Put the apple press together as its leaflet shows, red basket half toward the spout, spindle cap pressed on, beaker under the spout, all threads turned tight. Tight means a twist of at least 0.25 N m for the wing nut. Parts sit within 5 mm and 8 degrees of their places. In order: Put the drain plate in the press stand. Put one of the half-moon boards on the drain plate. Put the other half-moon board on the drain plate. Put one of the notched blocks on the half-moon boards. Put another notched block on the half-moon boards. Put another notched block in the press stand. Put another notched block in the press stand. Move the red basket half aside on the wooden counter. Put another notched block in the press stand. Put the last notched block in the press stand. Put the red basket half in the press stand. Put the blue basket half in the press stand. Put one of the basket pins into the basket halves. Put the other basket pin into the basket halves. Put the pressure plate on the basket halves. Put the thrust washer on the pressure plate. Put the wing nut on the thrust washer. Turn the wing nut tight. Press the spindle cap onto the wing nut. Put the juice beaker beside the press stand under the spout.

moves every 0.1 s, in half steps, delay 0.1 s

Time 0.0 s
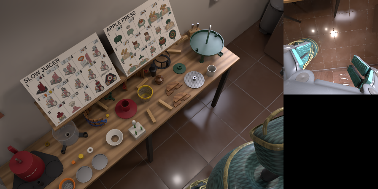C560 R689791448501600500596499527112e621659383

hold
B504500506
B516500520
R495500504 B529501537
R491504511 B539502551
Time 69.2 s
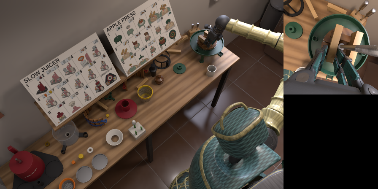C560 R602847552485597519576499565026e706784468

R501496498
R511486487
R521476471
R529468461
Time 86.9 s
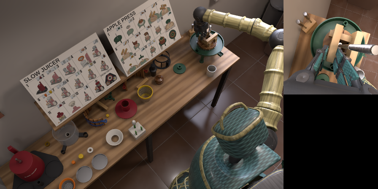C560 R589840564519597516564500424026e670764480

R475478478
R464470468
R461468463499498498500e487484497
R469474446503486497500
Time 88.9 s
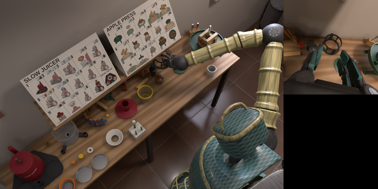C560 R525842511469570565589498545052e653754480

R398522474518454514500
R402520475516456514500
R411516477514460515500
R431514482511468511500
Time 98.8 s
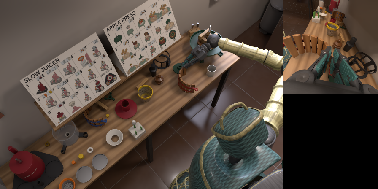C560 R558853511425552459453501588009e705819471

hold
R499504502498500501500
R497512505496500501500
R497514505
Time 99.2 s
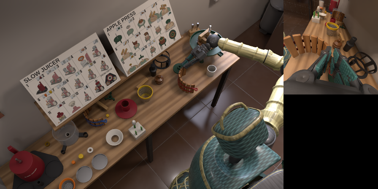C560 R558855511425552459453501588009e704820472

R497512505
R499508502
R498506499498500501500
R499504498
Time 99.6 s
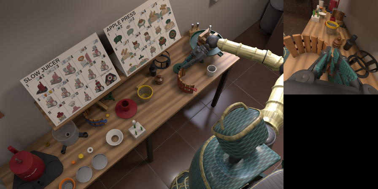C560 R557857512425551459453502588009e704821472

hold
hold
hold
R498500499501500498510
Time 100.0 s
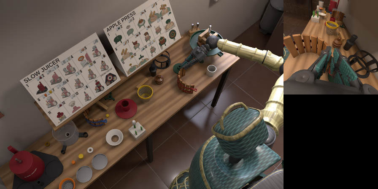C560 R557858512425551459453502588009e704821472

R498500499502500499507
hold
hold
R504488501
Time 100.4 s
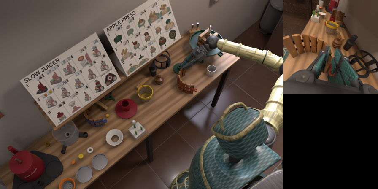C560 R557858512425551459453501588016e704821472

R511470503
R507458502500504500500
R491456498500512500500e512492492
R464470489500526500500
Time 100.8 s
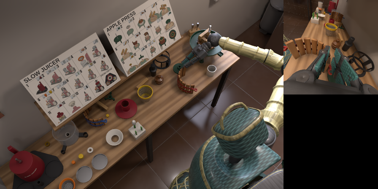C560 R558850513423551462457501590016e706818471

R431494475500542500500
R417506469502548499540
R426506471502542501540
R439504475501536502540e488486509
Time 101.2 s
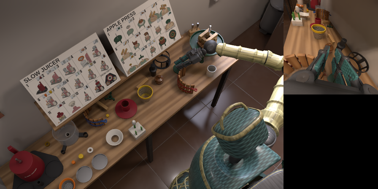C560 R542850507415552488486501599037e705815472

R446506477501532502540e479480514
R451506478501528502540
R455502481502526501540
R460506482502524499518e470472519
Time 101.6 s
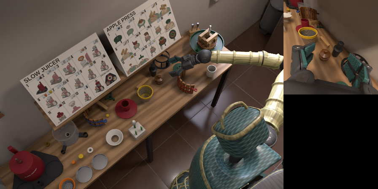C560 R532851503414551507508500600111e700810475

R460504482500522500500e464480520
R458506483500524500500
R452506482502528499500
R447504481502530499500
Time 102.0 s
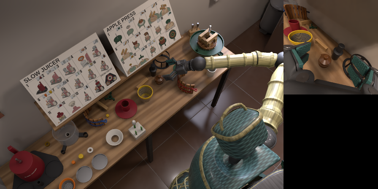C560 R522852499417551523526499596112e691810480

R443506480500532500500
R432512479499538496500
R421518482497544490500
R409522487492544486500
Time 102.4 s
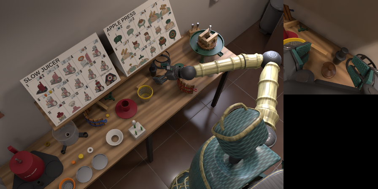C560 R508855496428554544552499586112e669817489

R409528494486540481500
R414534503483532478500e346500521
R420542512481522476500e370504511
R429546520477510477500e391500503
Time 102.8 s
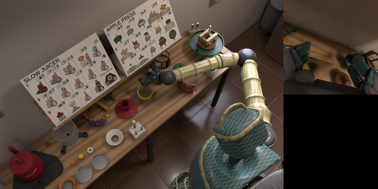C560 R487863497451571551571499571112e637818494

R438546525478500479500e417496500
R451540526481496482500e439502498
R466528520484496488500
R480518510490496492500
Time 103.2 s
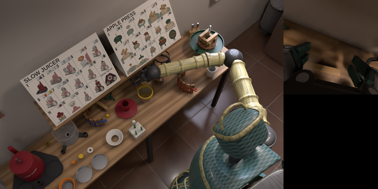C560 R478871502459582540570500572112e622818494

R493506504
R498500501
hold
hold
R503510495494500493500
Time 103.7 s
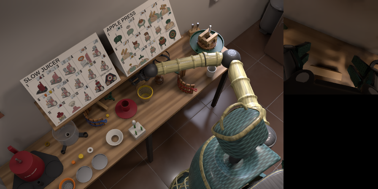C560 R477872502459583538569500573112e621818494

R504520493488500487500
R506524490485500481500
R508526490482500480500e474504497
R508524490483500484500e474506497
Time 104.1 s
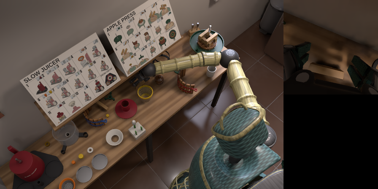C560 R478876501468590530569500573112e617818493

R506522492488500485500e481506497
R507516494491500488500
R506514492489500491500
R507512494491500490500
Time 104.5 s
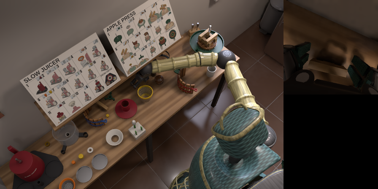C560 R480880499478595522569500572112e613819493

R505510495493500491500
R501506496495500495500
hold
hold
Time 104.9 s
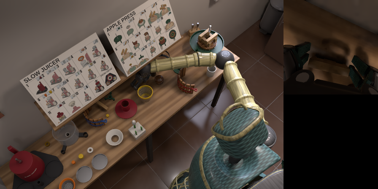C560 R480882498482597517569500573112e612819493

hold
R500500500500500500476
hold
hold
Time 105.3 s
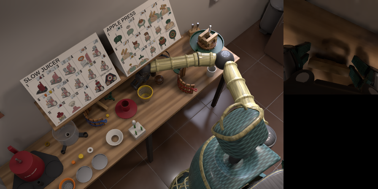C560 R481882498482597517569500572103e612819493

hold
R499500498
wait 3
R495494505506502507500
R489490513512506513500
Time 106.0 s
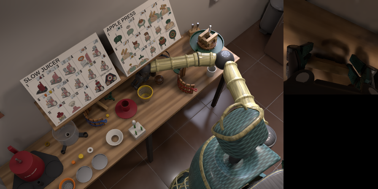C560 R480882498482597517569500572102e612819493

R485484521517506516500e515500502
R483482521520506519500e517508502
R486478518520506521500
R493468512523506523500
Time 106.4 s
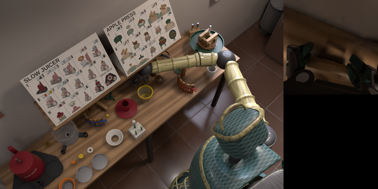C560 R477879502471591530572501569102e616819493

R512450497525506522500
R533436483525504522500e560486506
R554428477522500519500e572484505
R566430478516498514500e580480503
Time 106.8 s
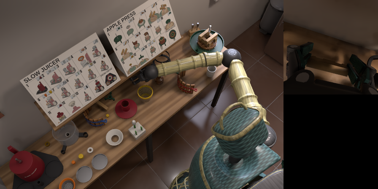C560 R481867501457578547574501567102e628816494

R577434487508494508500e591474500
R586442497505492503500e600474495
R593448506502490499500e608476491
R594452511499488498500
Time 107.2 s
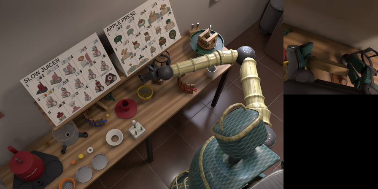C560 R499853499451571550571500570102e650810493

R594458518497482497500
R593458522496476495500e614478471
R595460528496470493500e615482464
R594464534493464491500e614488461
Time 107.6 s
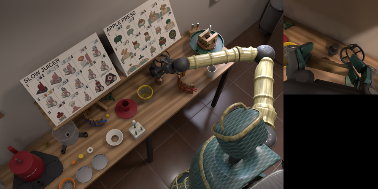C560 R520844503446573541560499580102e675805487

R592464539493458491500e602488457
R590470542495456491500e588490459
R592468541495454489500e573498463
R593464543495454489500e556498470
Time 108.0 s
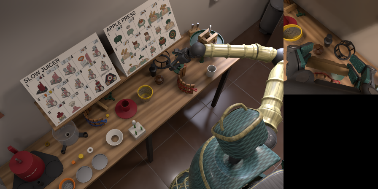C560 R540837511441578521532499595102e695803478

R590468542497454488500e541502476
R591470544499452488500
R590474548501452487500
R587474553500452485500
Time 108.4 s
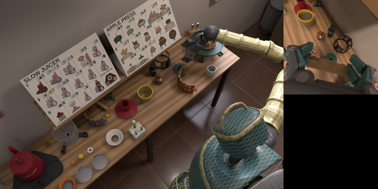C560 R560830521444583499497499600102e702803473

R583486560502452483500e488498508
R577496570505454480500e475500515
R571508578508456477500
R562516581510458476500
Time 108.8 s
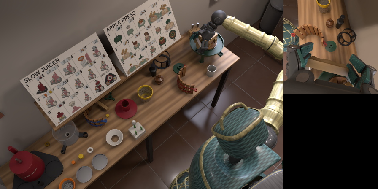C560 R578828535458589485463499593102e698802476

R551522579512462476500
R542524576513466480500e451492526
R528520559510476485500e464498518
R517514539508484490500e478500510
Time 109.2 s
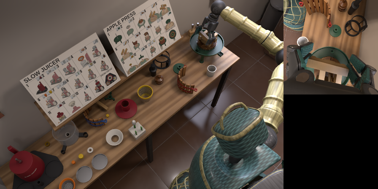C560 R589833552476596483439500580102e689800481

R507506519505492495500
hold
hold
hold
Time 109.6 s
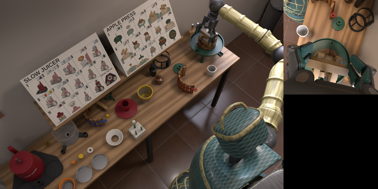C560 R591835555481597484436500577102e688800481

hold
R498502501
R499506502498500501500
R499508502
R499508502
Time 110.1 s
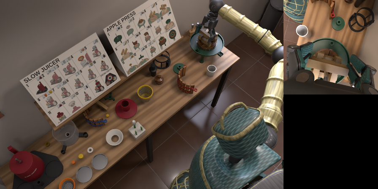C560 R591836556480597483436500577102e687800482

R498510501
R499510498
R499510498
R499508498
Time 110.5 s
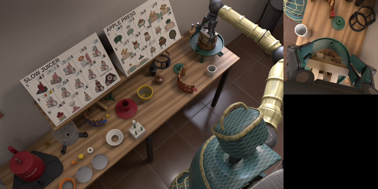C560 R591838556480597483436500577102e687801482

R499498498
hold
hold
hold
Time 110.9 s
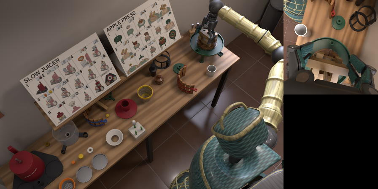C560 R591838556481597483436500577102e688801482

hold
hold
R498500499500500500510
hold
R498498501
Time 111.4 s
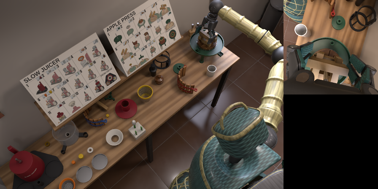C560 R591838556480597483436500577110e687801482

hold
hold
R489486491
R478472479
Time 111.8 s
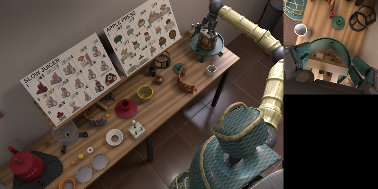C560 R590838556480597483436500577112e687800482

R464466468498504501500
R455472458495510504460
R445490444492522510460e513510494
R435510431490536517460e525522491
